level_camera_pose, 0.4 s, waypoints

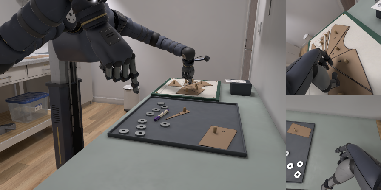R -59 108 580, -8 84 54, 74 41 -53, 72, tips 15 -12 123, 15 106 124, 6 44 75, -10 40 66, -21 39 60. L 290 308 1420, 0 100 0, -23 0 -97, 11, tips 17 -29 107, 17 -65 108, 6 -43 74, -10 -40 66, -21 -39 59. Base. Camera 363, 0 26 97, 100 0 0
R485527395492584554574541447072t500500500i500500500m500500500r500500500l500500500 L573577605500600500477500403011t500500500i500500500m500500500r500500500l500500500 B500500500

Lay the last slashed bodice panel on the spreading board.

L571577568500600500440500420011t500501500i500499500l499500499
